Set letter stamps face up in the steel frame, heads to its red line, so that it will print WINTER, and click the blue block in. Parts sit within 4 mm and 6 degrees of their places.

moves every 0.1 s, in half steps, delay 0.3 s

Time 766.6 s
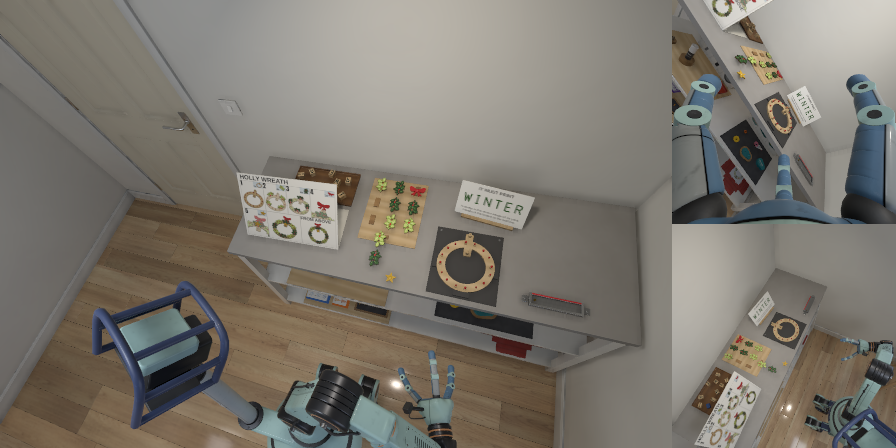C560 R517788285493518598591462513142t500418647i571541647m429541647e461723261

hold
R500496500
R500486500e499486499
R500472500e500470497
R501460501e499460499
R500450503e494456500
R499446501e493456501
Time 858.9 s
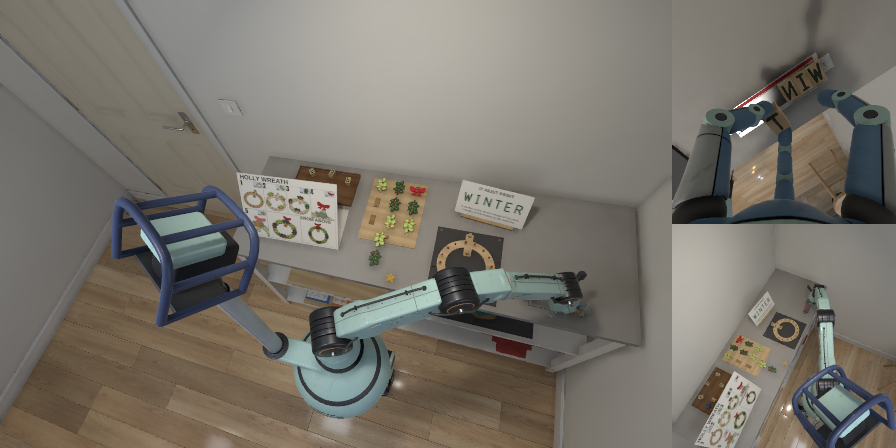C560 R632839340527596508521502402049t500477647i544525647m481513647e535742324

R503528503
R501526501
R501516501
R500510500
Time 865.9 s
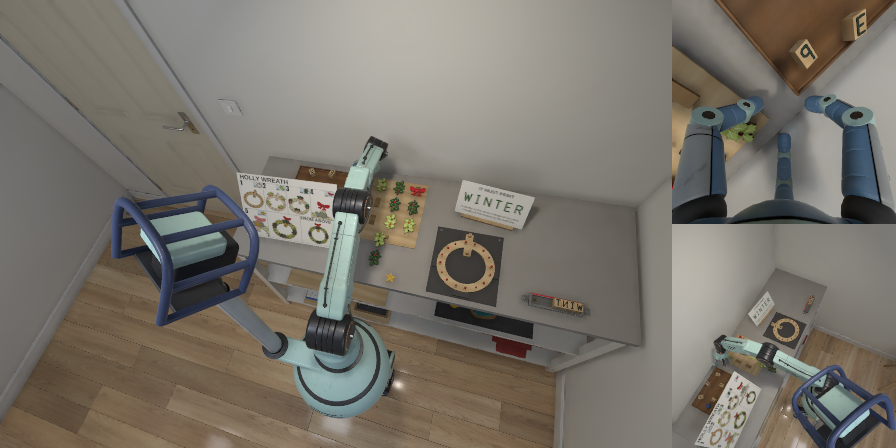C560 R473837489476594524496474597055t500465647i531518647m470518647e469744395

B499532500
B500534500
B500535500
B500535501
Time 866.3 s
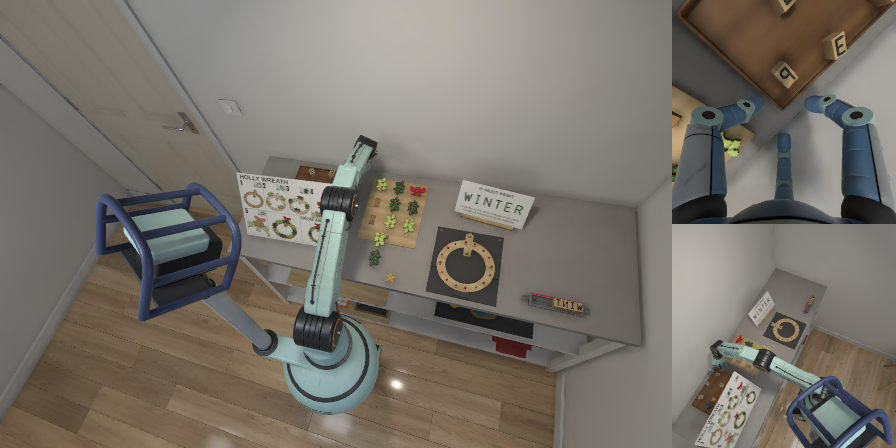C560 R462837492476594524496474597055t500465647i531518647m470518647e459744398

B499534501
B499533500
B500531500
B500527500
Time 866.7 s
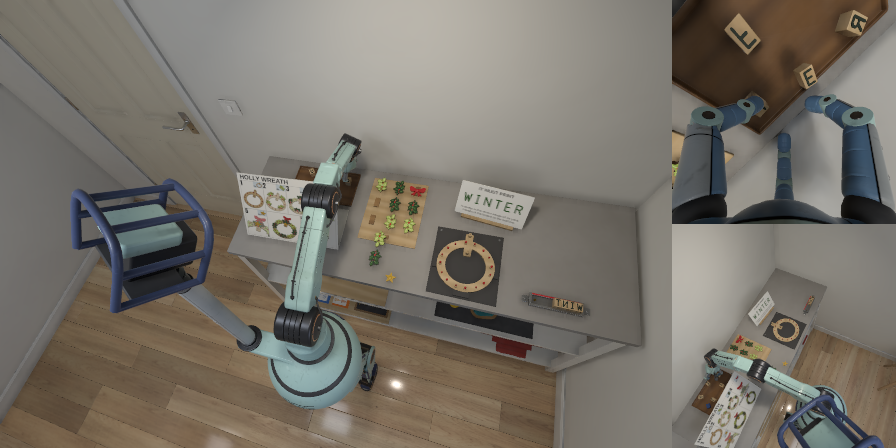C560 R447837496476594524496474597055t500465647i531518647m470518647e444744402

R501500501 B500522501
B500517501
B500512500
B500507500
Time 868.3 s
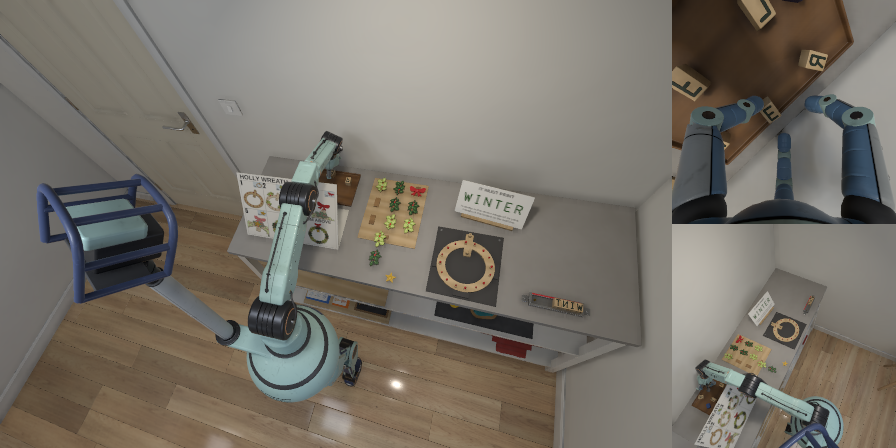C560 R431840503476594524496474597055t500465647i531518647m470518647e427749409

R500522500
R500516500
R500508500
R500504500
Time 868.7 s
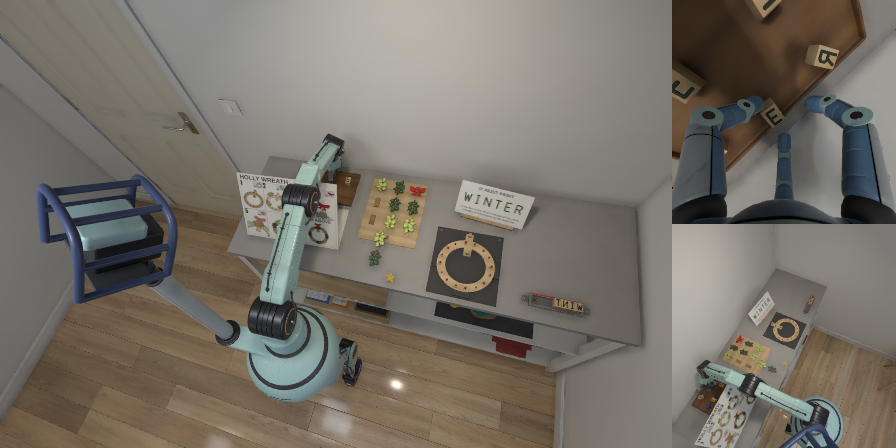C560 R432845504476594524496474597055t500465647i531518647m470518647e427753410

hold
hold
hold
Rt500512500m511494500
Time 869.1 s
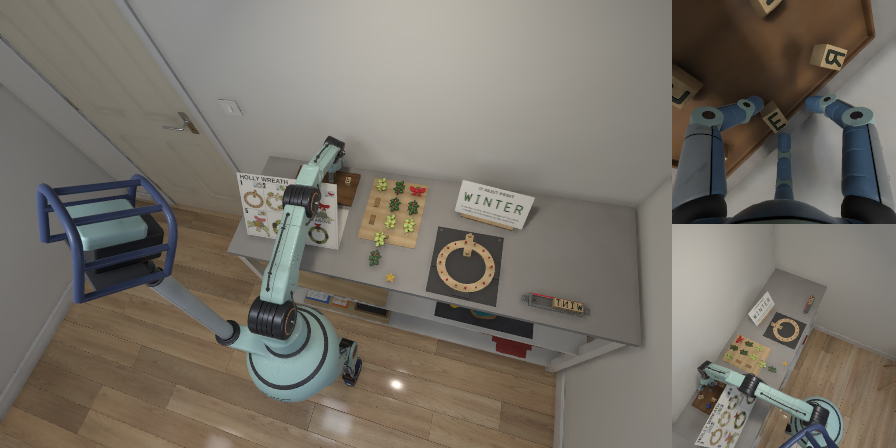C560 R432847504476594524496474597055t500465647i531518647m470518647e428754410

hold
hold
hold
Rt500503499m503496499
Rt500505499m504494498
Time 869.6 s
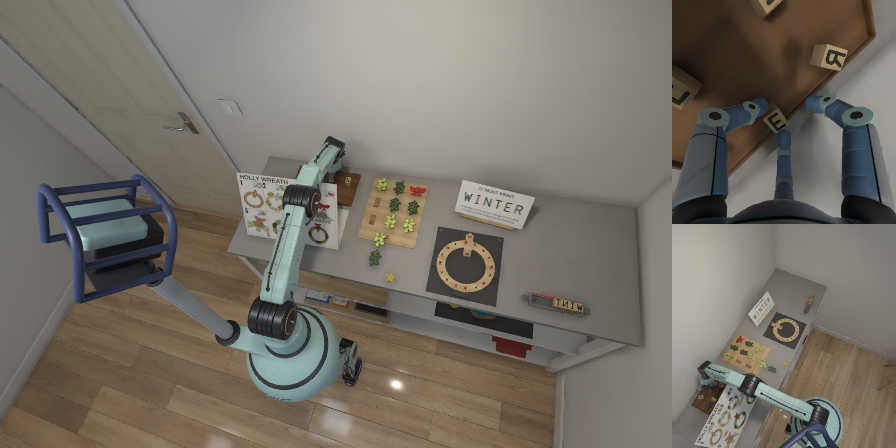C560 R432847504476594524496474597044t500474647i531518647m476514647e428754410

Rt500506498m505492497
Rt500507498m506491497
Rt500508497m507490496
Rm508489496
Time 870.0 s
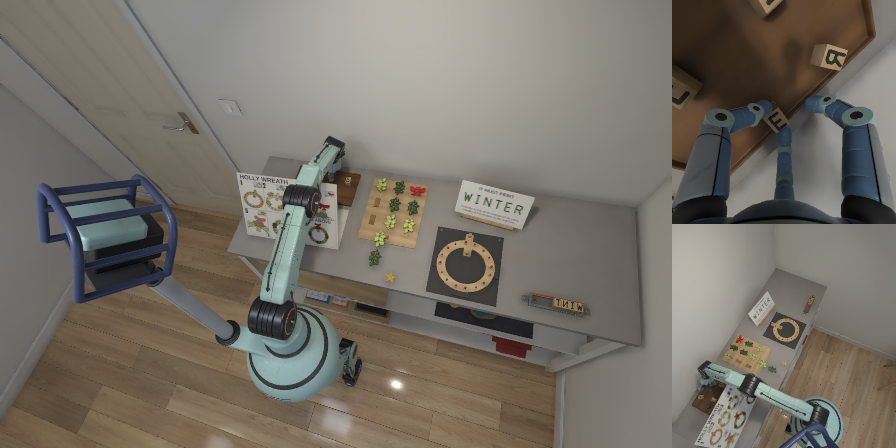C560 R432847504476594524496474597040t500476647i531518647m479513647e428754410

hold
hold
R500476500
R506452494
R536444471499498501500
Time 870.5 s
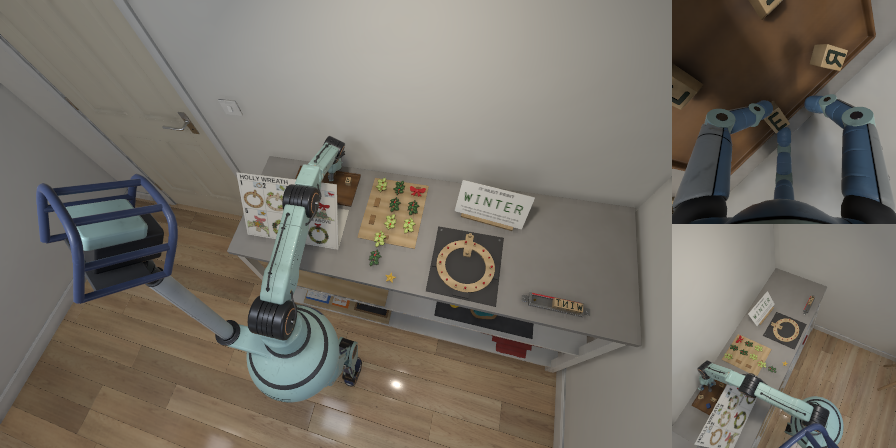C560 R432847504476594524496474597039t500477647i531518647m479512647e428754410

R572452445496496501500
R598462428496496501500
R605474424496494501500
R609480423493494501500
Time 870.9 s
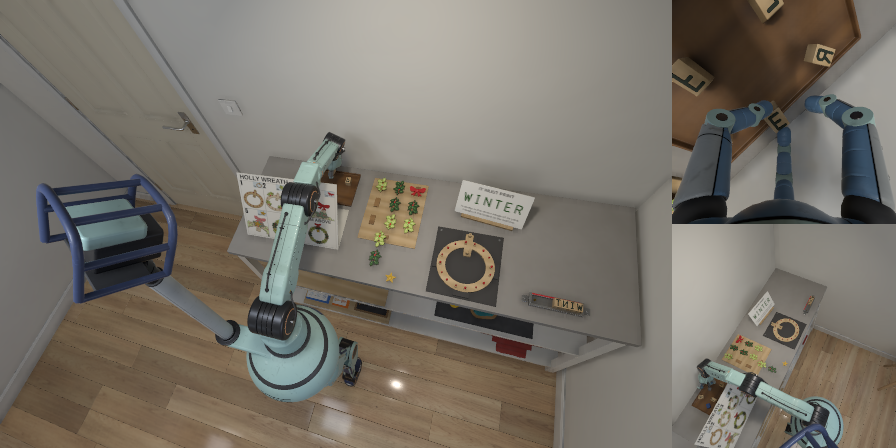C560 R435839501476594524495474597039t500477647i531518647m479512647e429748408

R609482423493494501500
R609486423494494500500
R610488422494494500500
R605490419493494501500
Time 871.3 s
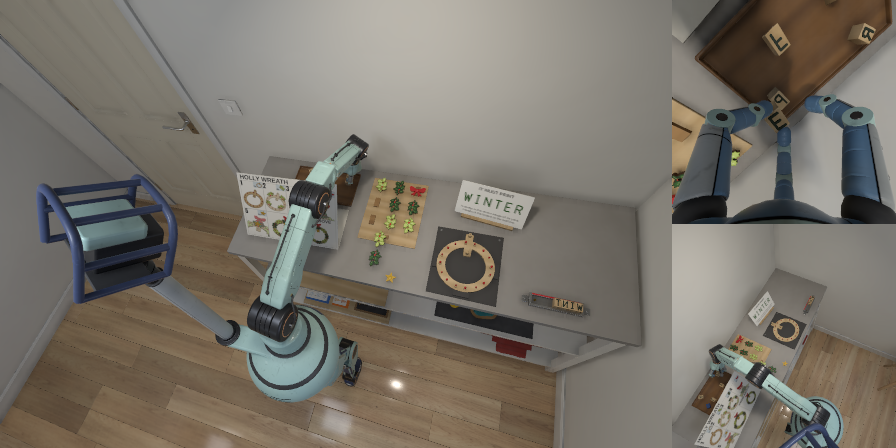C560 R457832485474594520492477597039t500477647i531518647m479512647e440738400

R602492416496494501500
R599494413496494501500
R597494407494494500500
R592496406494496500500
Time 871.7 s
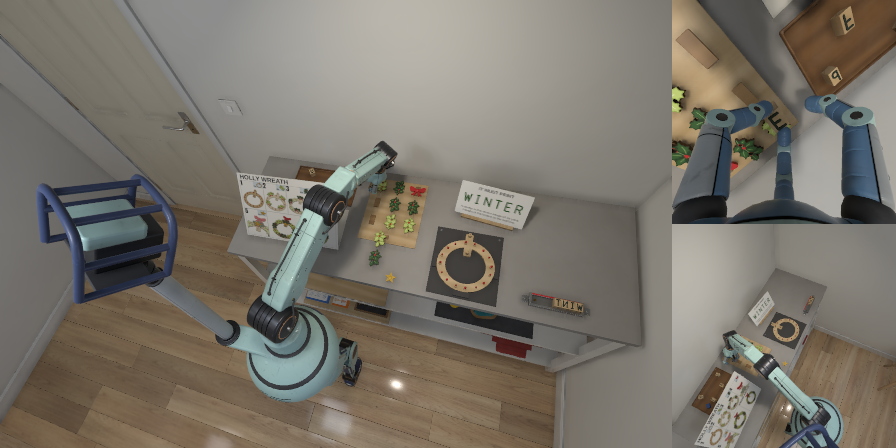C560 R481830468472595515488481597039t500477647i531518647m479512647e452736392

R590496400496496501500
R586498396496496501500
R581498394496496501500
R577500393496496501500
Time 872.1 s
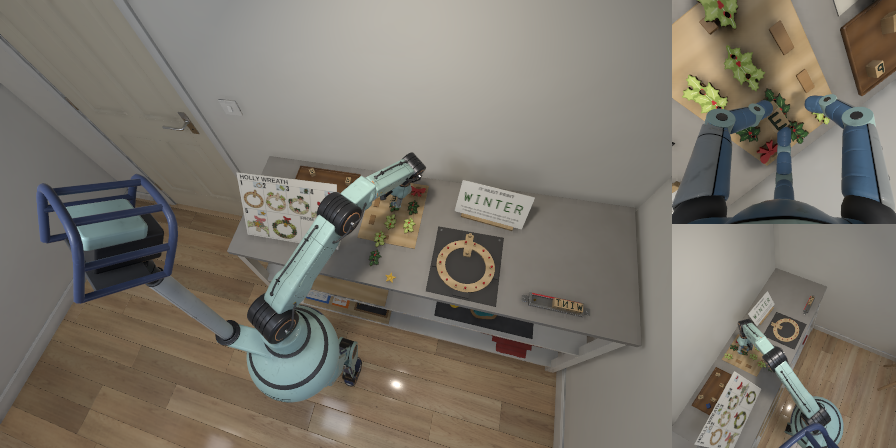C560 R502828448470595512484483597039t500477647i531518647m479512647e463736383

R576502391496496501500
R573504388497496500500
R569506387497496500500
R566506387496498499500
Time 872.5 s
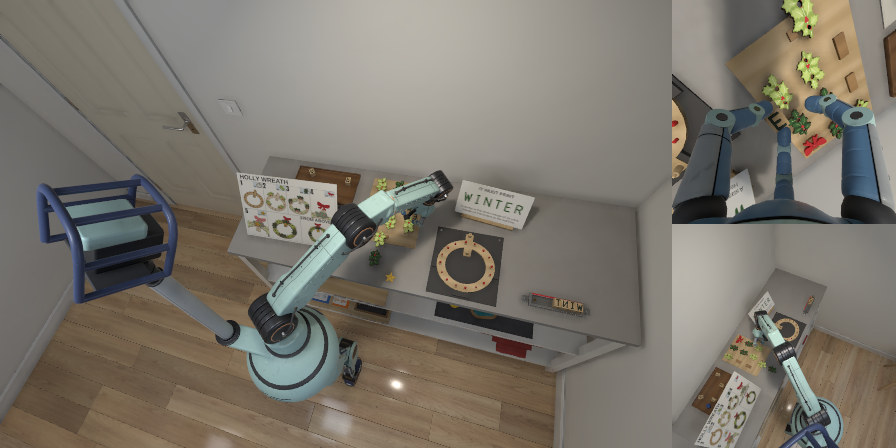C560 R521828425469595509482485597039t500477647i531518647m479512647e473737372

R560508389497498500500
R552510401497498500500
R541512422497498500500
R528514445
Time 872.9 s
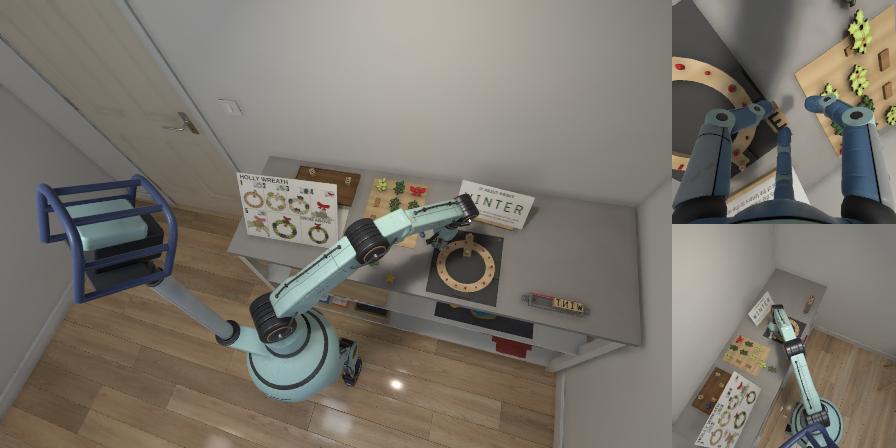C560 R536829400468595507479486597039t500477647i531518647m479512647e481739361

R516514468
R506508486
hold
hold
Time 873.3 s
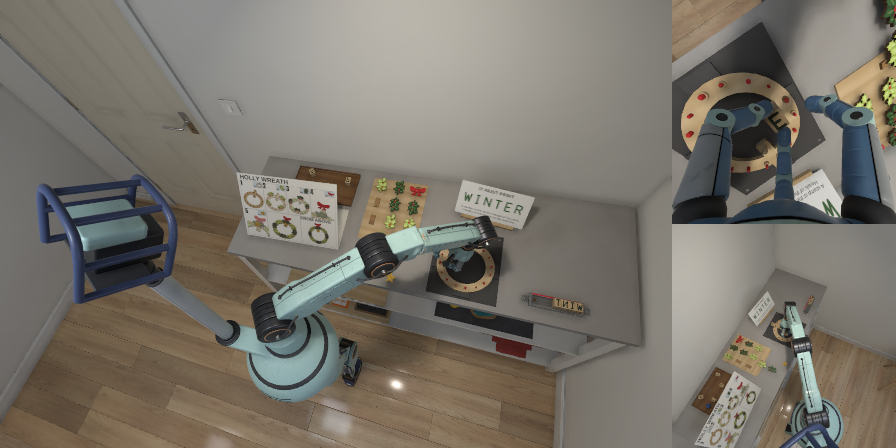C560 R545831382468594505478487597039t500477647i531518647m479512647e487743352

hold
R501500501 B500499500
B500496500
B500492500
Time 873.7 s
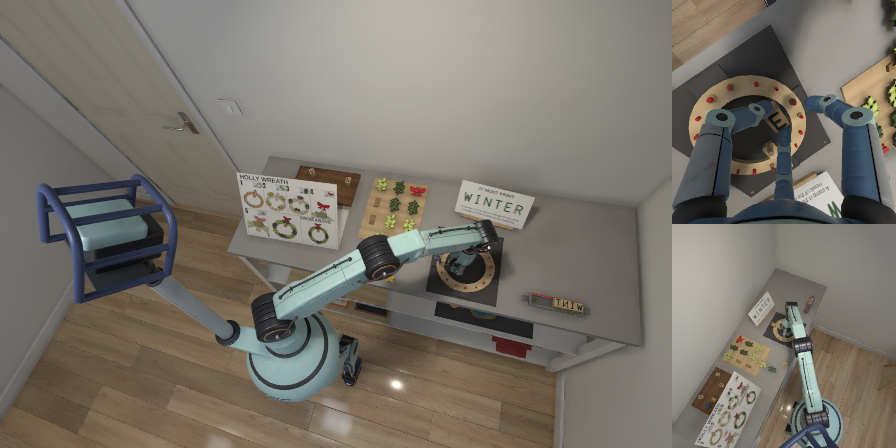C560 R546832380468595505478487597039t500477647i531518647m479512647e488744351

B500488500
B500485500
B500482500
B500478500
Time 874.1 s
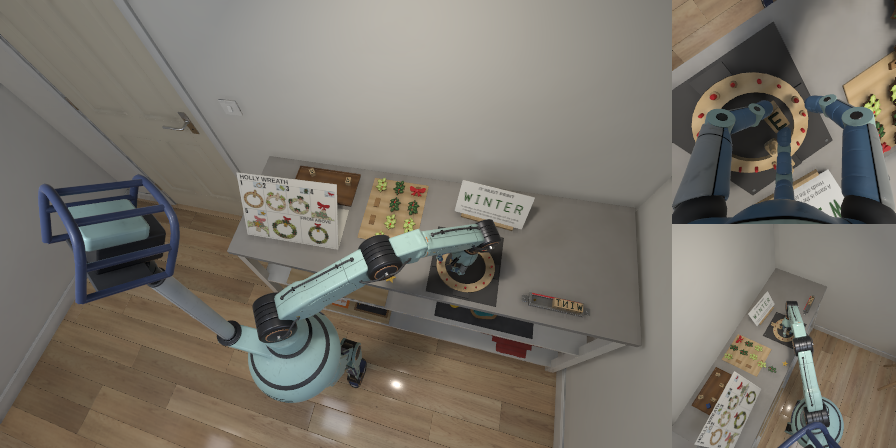C560 R548832380468595505478488597039t500477647i531518647m479512647e489744351

B500475500
B500472499
B500470499
B501468500
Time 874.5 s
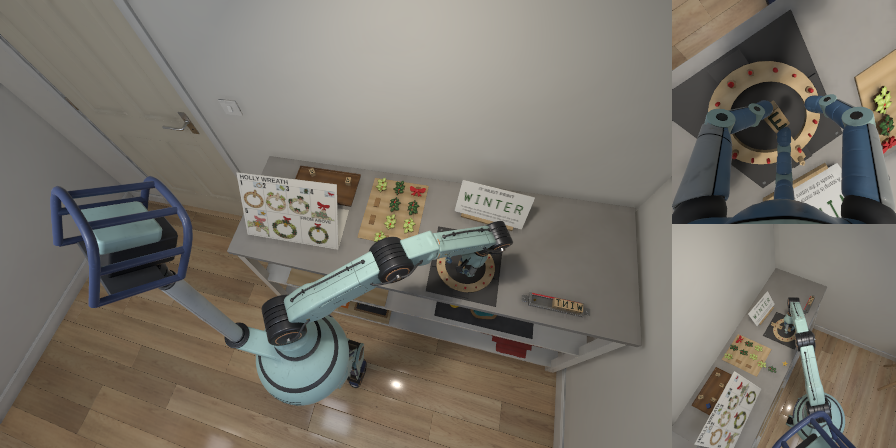C560 R557832377468595505478488597039t500477647i531518647m479512647e497744349

B501466500
B500464500
B500463500
B500462500
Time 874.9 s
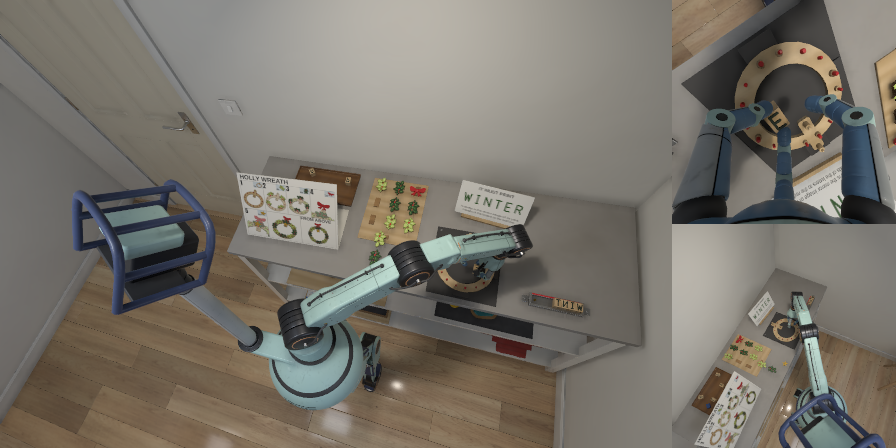C560 R570832374468595505478487597039t500477647i531518647m479512647e509744345

B500462499
R500500500 B500462499
B500463500
B500463500
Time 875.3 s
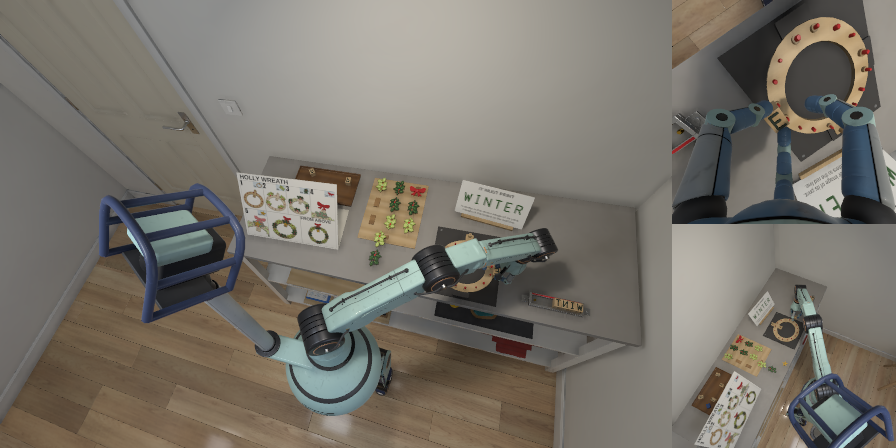C560 R586832369468595505478487597039t500477647i531518647m479512647e525744341

B500464500
B501467499
B501469499
B500470500
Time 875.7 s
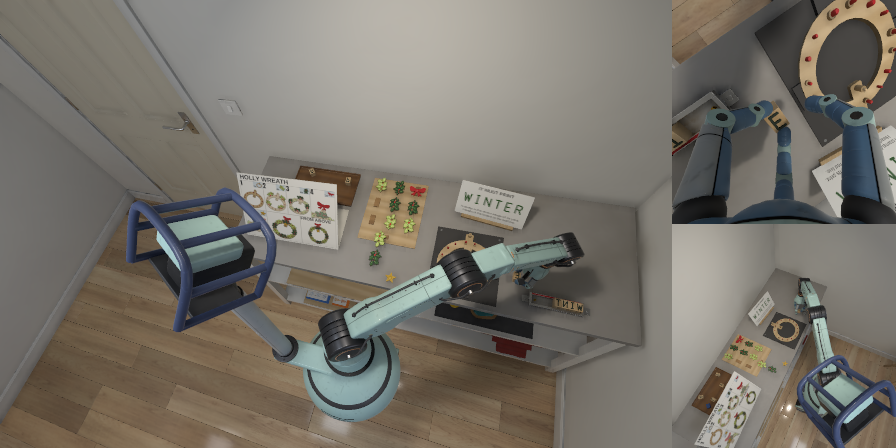C560 R602832364468595505478487597039t500477647i531518647m479512647e541744336

B500473500
B500476500
B500479500
B500483500
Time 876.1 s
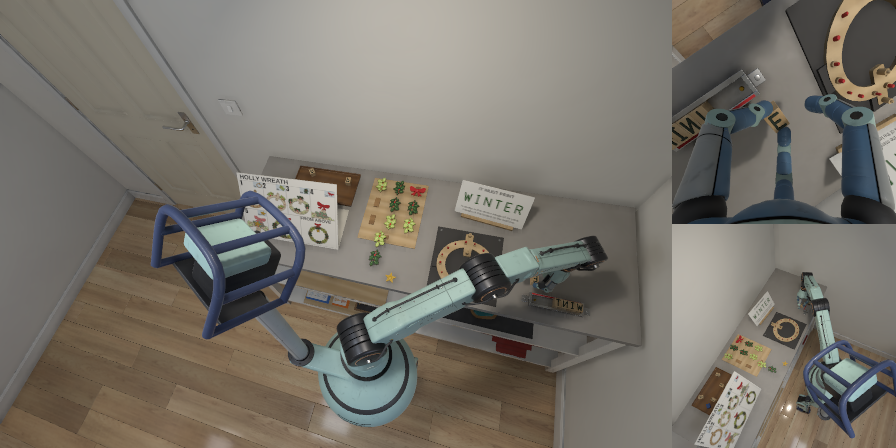C560 R615833361468595505479487597039t500477647i531518647m479512647e555744332

B500487500
B500491500
B500494500
hold
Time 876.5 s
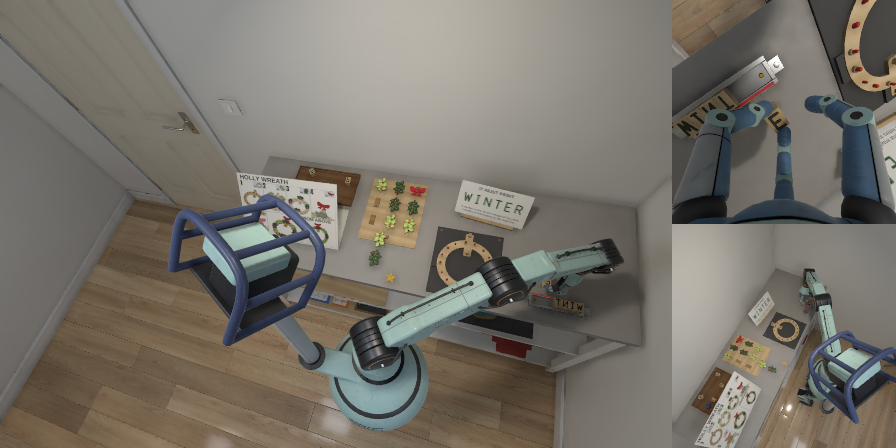C560 R624833358468595505479487597039t500477647i531518647m479512647e564744330

hold
hold
hold
hold
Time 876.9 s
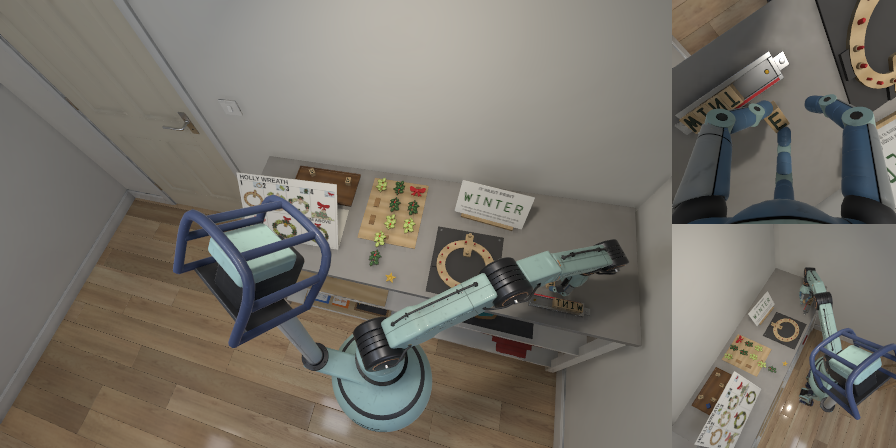C560 R626833357468595505479487597039t500477647i531518647m479512647e567744329

R502502484
R502502468
R501504463500500503500
R502508468
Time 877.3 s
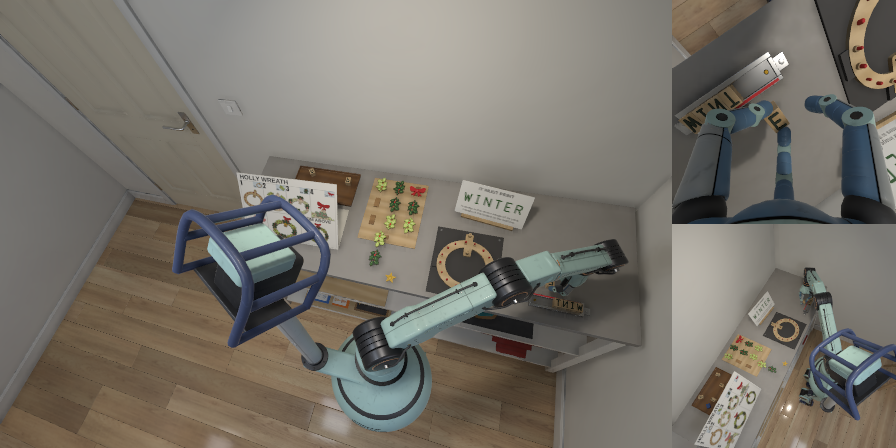C560 R625833357468595505479487597039t500477647i531518647m479512647e567744329

R503516472500500503500
R502522473
R502526479499500501500
R502528487499500501500
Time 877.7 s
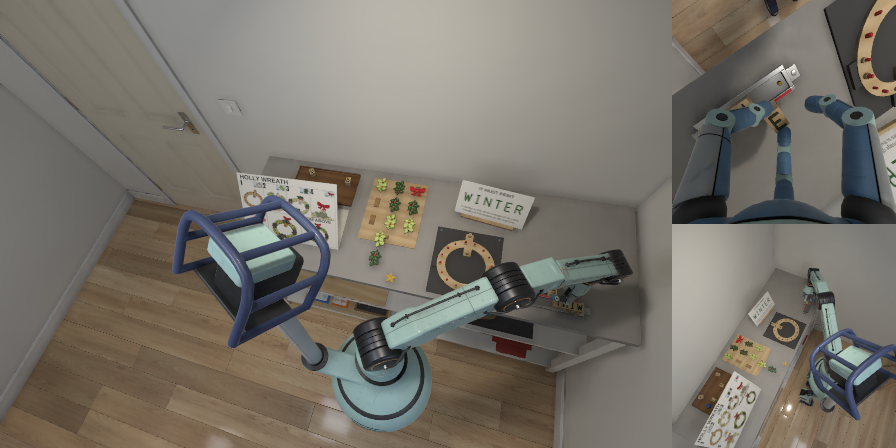C560 R626834350467594505479487597039t500477647i531518647m479512647e567743326

R500532494
R500534497
R500526500
R501516501
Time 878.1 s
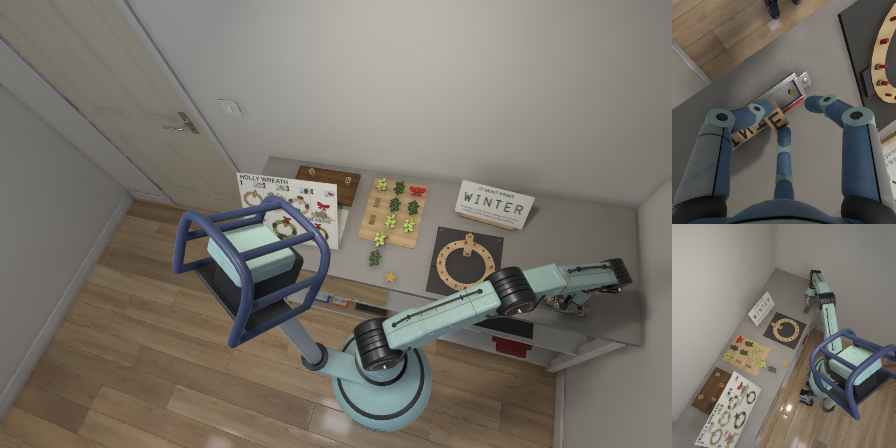C560 R626840346465594505479487597039t500477647i531518647m479512647e569747324

R500510500
R500506500
R501502504
R503502506501500499500
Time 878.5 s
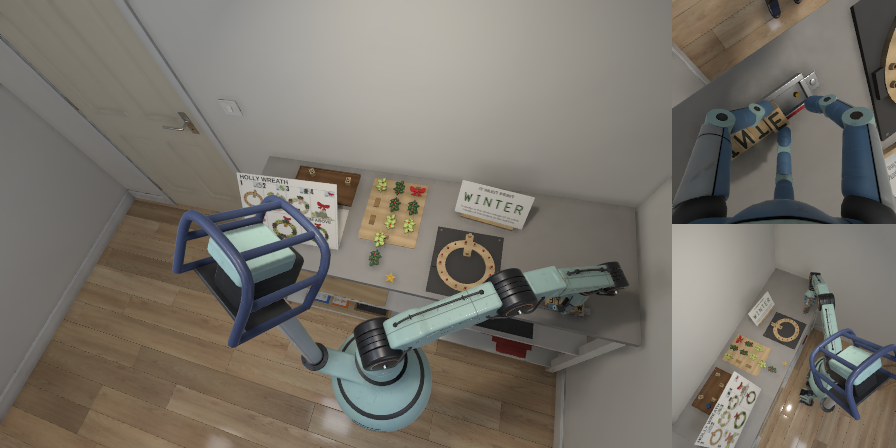C560 R626845346465594505479487597039t500477647i531518647m479512647e570750324

R500502500509500497500
R499504496517500495500t500502499m501500499
R500508494520500495500t500503499m502500499
R502508493518500496500t500505498m503500498
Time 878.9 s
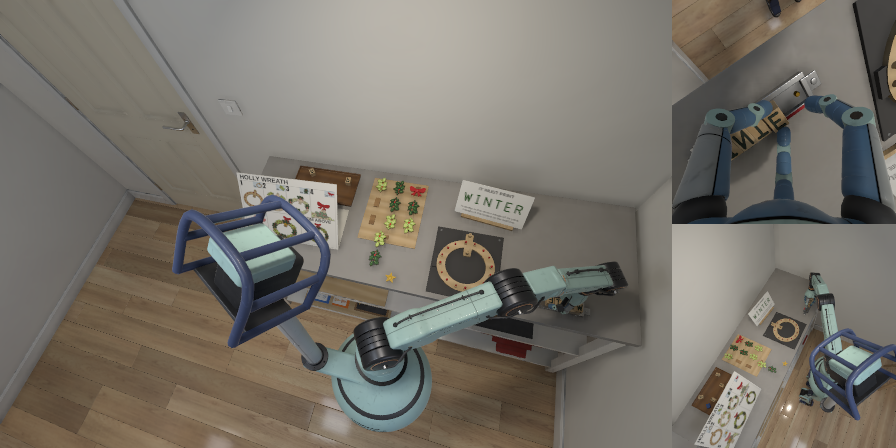C560 R626846346466594506479486597040t500476647i531518647m479511647e570751324

R503506494513500496500t500507497m504498497
R504504499t500509497m504496498
Rt500509497m505494498
R504502501
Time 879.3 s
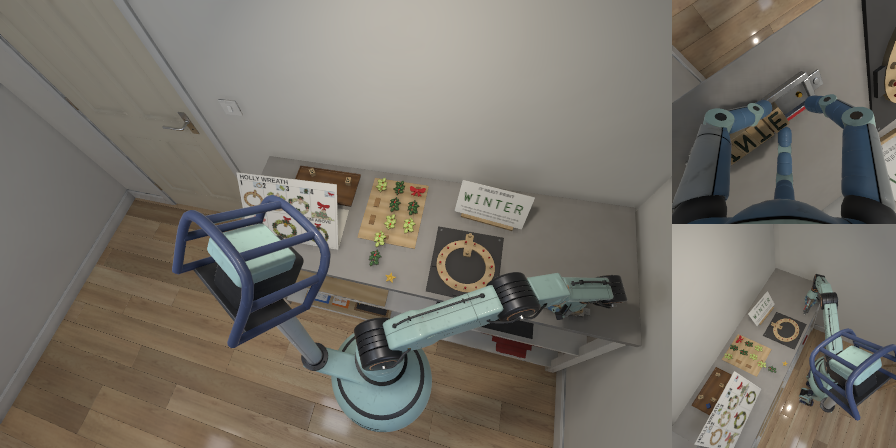C560 R626847345469593518478474594040t500476647i531518647m480513647e570747320

Rt500500501m501497500
Rm501495501
Rm501493500
R501504501m501491499
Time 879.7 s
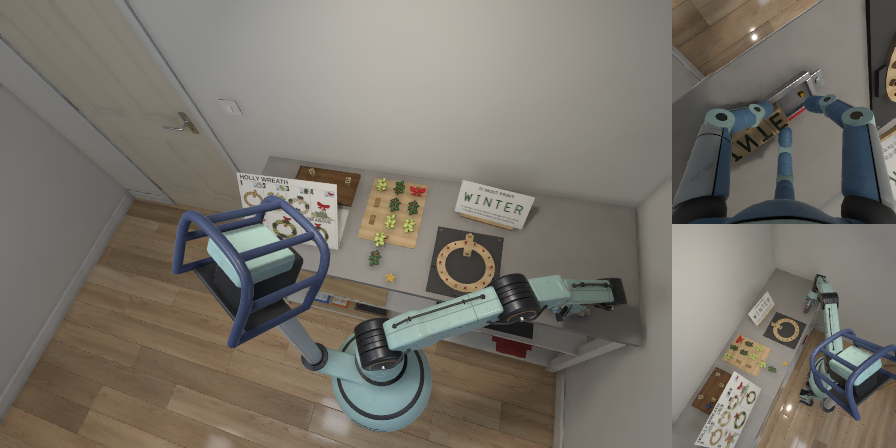C560 R627847345469593519478473594039t500477646i531518647m480514646e570746319

Rm503495499
Rt500501500m501499500
Rt500499500i501501500m500502500
Rt500497500i503502500m497502500
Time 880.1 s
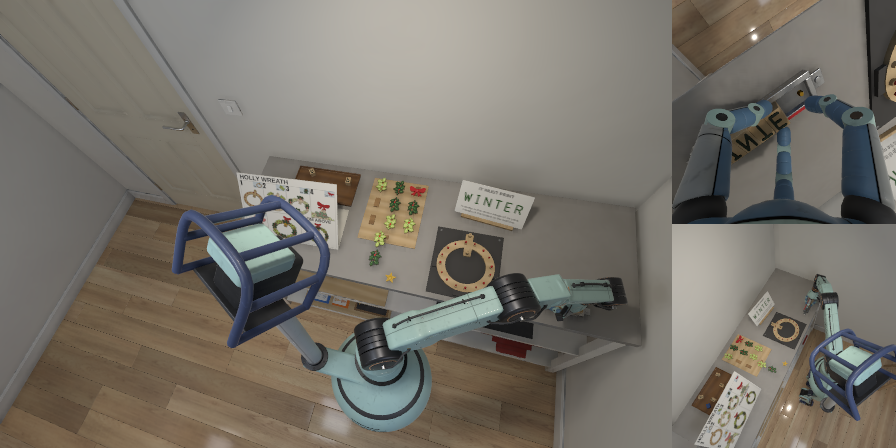C560 R627847345469593519478474594040t500476647i531518647m479512648e570746319

R501504501t500494500i505503500m495503499
R501502501t500489500i503502500m492504499
Rt500489500i499499500m494503499
Rt500490500i495497500m497501499
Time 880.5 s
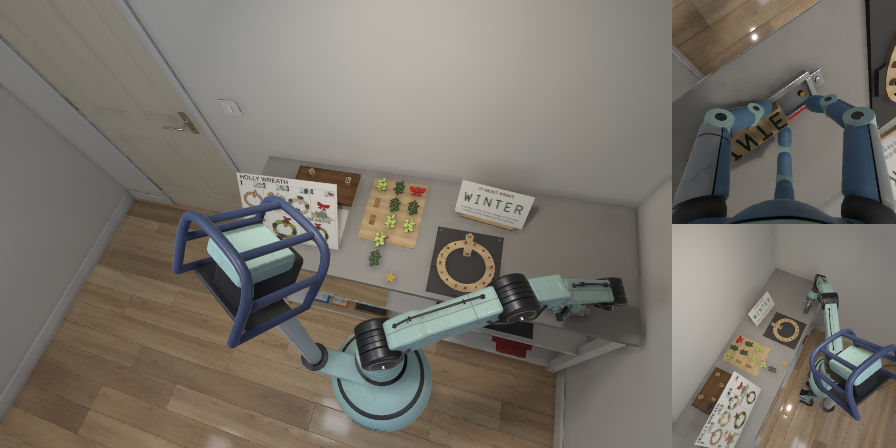C560 R627847345469593519478474594043t500475647i532519647m478514648e570746319

Rt500492500i494496500
hold
R501498499t500502500
R500494500t500505500
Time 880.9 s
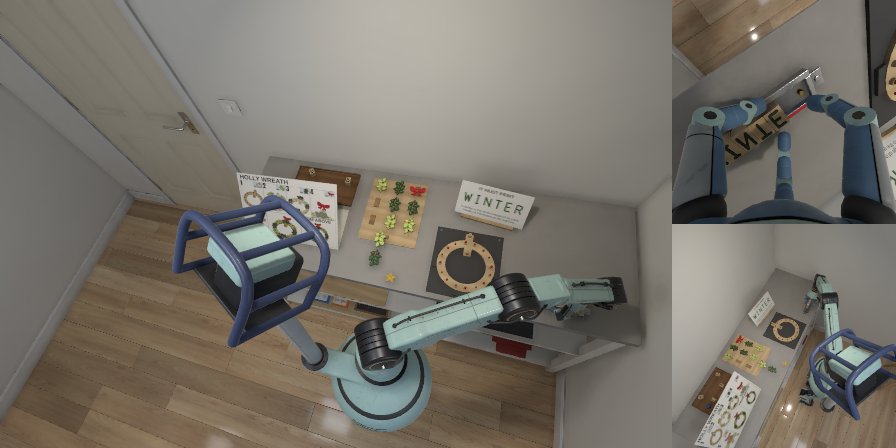C560 R627847345469593519478474594053t500466646i531518647m472517647e570746319

R499490501
R494480506500498500500
R488470517500494497500
R466464549504484490500
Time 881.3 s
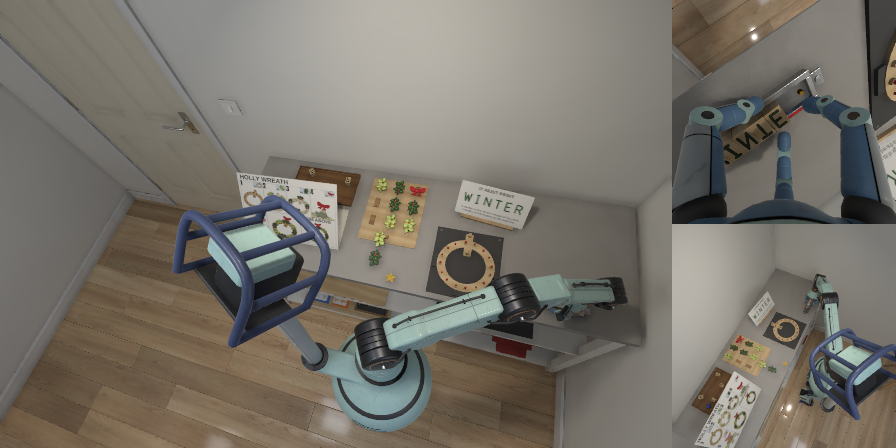C560 R627846345469593519478473594050t500466646i528516647m472516646e570746319

R442464581507474485500
R425468595506466480500
R417474596505464479500
R413476594507464479500
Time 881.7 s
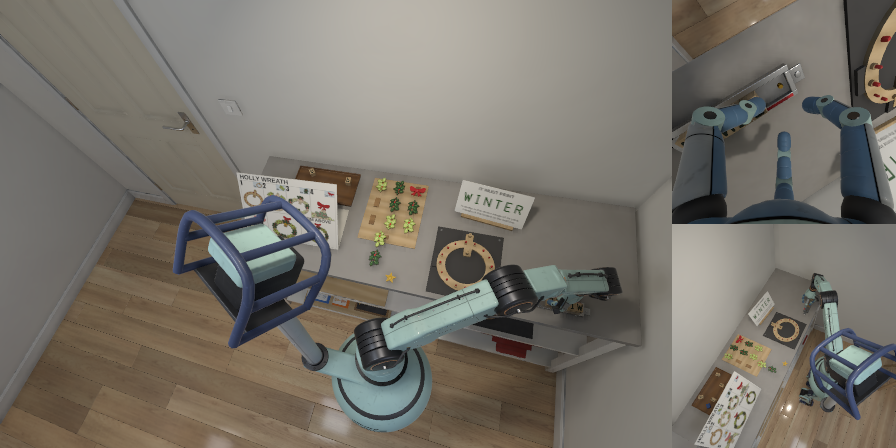C560 R622840353473594519469473591049t500468646i528516647m472516646e566739322

R409478590506462480500
R406480587505462479500
R404484584503462477500
R402486583502462479500
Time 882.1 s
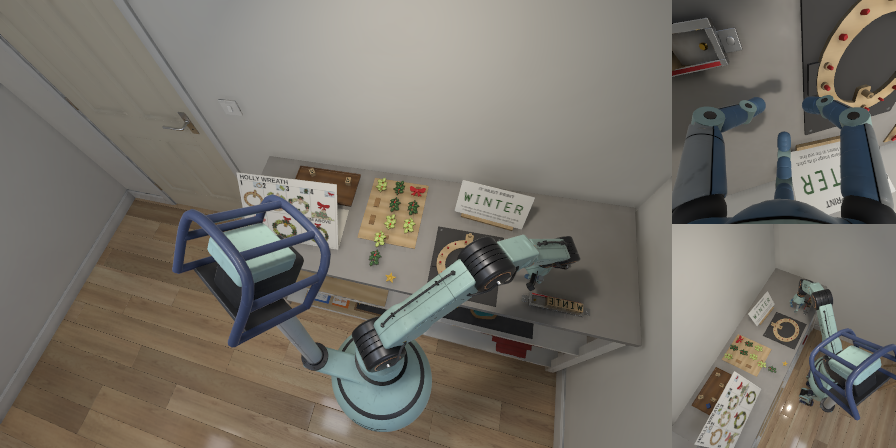C560 R604834373483597518441476577049t500468646i528516647m472516646e552721333

R401486581500462480500
R401486581500462480500
R402488583500462480500
R404490584498462480500
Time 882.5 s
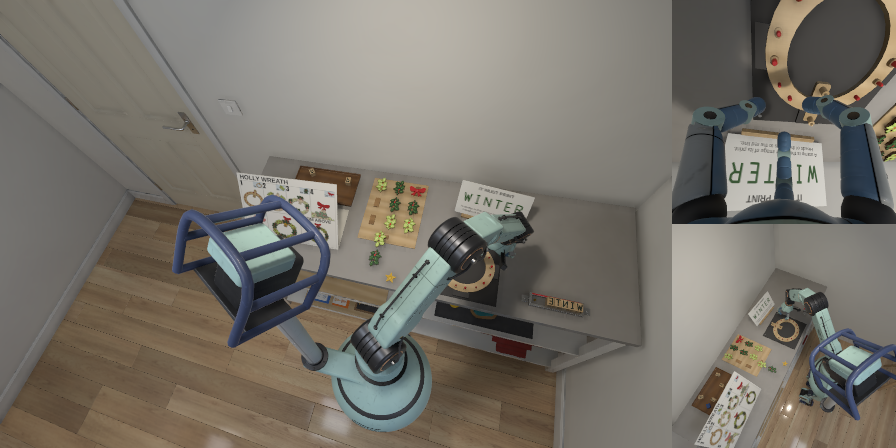C560 R583831392495599516418487556049t500468646i528516647m472516646e536710342

R403492587496462482500
R406494593496462482500
R412496593495464480500
R415498599493464481500
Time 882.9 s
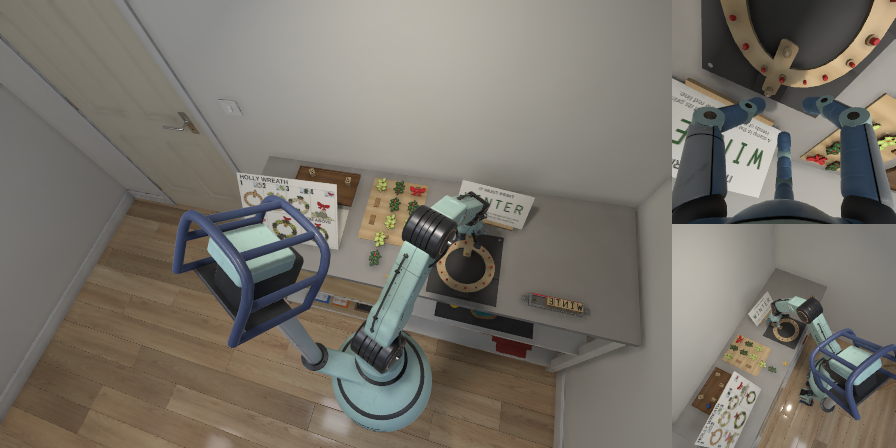C560 R561828410506599515404501529049t500468646i528516647m472516646e521705349

R422498603493466481500
R426504607493466481500
R433506612493468484500
R443510611492470486500
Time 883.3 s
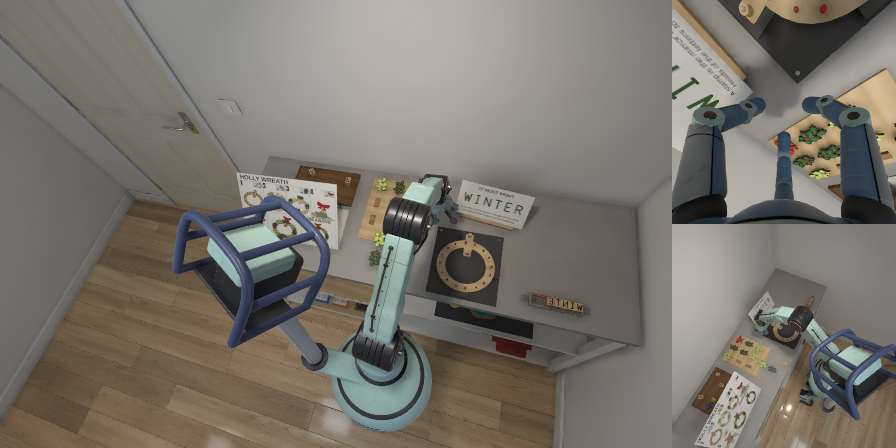C560 R542827431516598513401516502049t500468646i528516647m472516646e509708359

R451512608493474487500
R460516597495478489500
R467520587497482491500
R477524569499488493500
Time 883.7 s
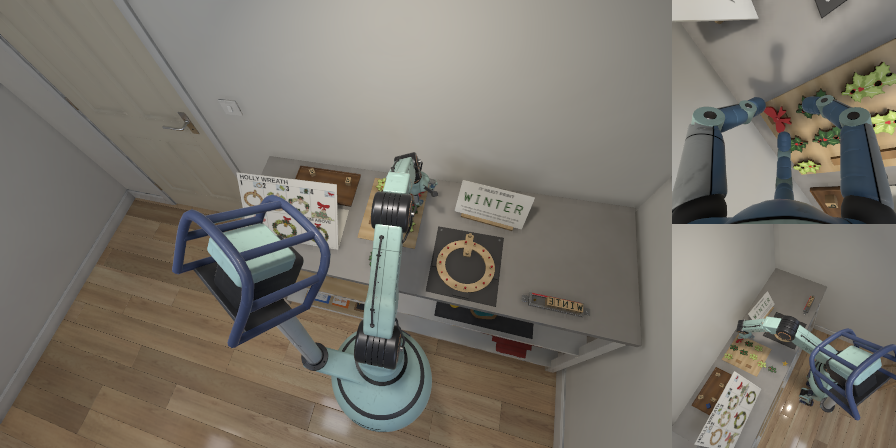C560 R529829455525596512407527477049t500468646i528516647m472516646e500719373

R485524551499494496500
R492524532500496497500
R495522518
R498514507
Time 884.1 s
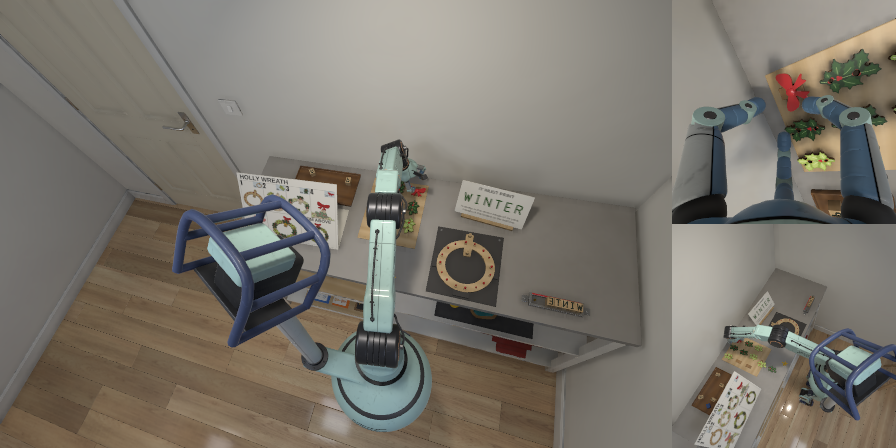C560 R522834472530595511412532465049t500468646i528516647m472516646e495737384

hold
hold
hold
hold
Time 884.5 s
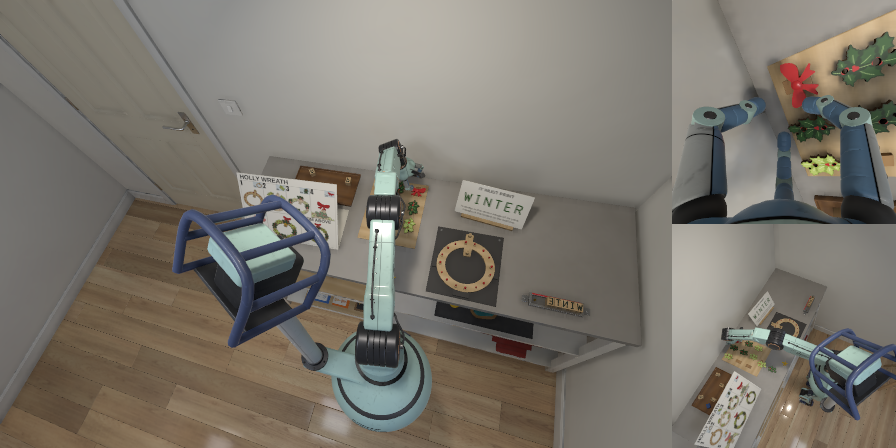C560 R521838476530595512412532464049t500468646i528516647m472516646e494745388

B500502500
B500504500
B500507500
B500510500
B500513500
